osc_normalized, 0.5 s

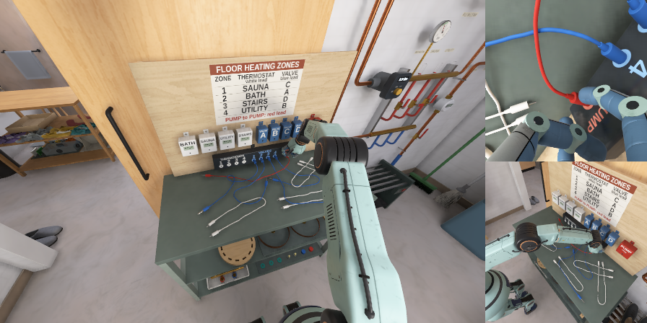R 681 -291 77, 37 0 -93, 93 0 37, 36, tips 0 28 103, 22 12 146, -21 12 146. Base. Camera 53 186 685, 72 -21 -66, -29 -96 0

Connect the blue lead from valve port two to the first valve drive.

[-0.378, 0.003, 0.181, 0.000, 0.000, 0.000, 0.50, 0.000, 0.000, 0.000, 0.000, 0.000, 0.000, 0.000, 0.000, 0.000, 0.000, 0.000, 0.000]
